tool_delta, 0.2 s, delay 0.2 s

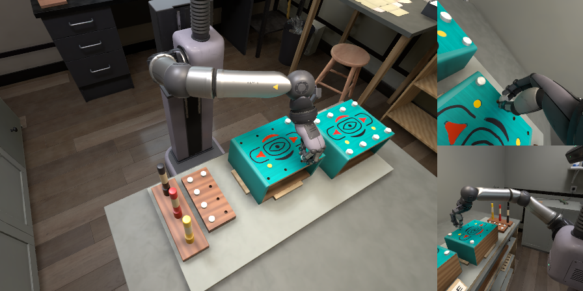R 263 534 373, -1 100 0, 50 1 -87, 10, tips 12 28 105, 20 51 106, 5 51 106, -8 35 48. Base. Camera 708, 4 80 60, 100 -4 0

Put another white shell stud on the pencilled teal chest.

R499500506500500500490t501510497i499495498m500495498r500500500 B500500500
